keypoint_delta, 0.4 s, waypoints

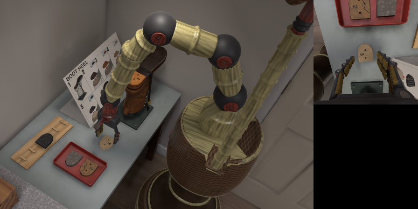R -23 1316 864, 0 100 0, -87 0 49, 77. Camera 1372, 12 76 63, 99 -16 0

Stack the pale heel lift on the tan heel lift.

R503535501496500497496499497
